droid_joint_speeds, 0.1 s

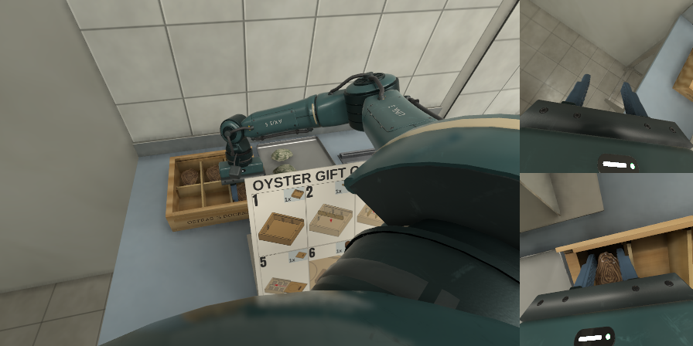R joints 72 52 -98 81 -80 77 -124, 426 -302 36, -30 16 -94, 51 86 -1, 37. L joints 92 62 -103 125 -127 62 65, 483 218 205, 57 -10 -82, -16 -99 1, 56. Torso joints 497. Base. Head -42 46. Camera 89 -54 577, 52 -47 -72, -67 -74 0

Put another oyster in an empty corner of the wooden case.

[-0.04, -0.03, -0.01, -0.05, -0.01, -0.04, -0.02, 0.75, 0.00, 0.00, 0.00, 0.00, 0.00, 0.00, 0.00, 0.49, 0.000, 0.000, 0.000, 0.00, 0.00, 0.00]
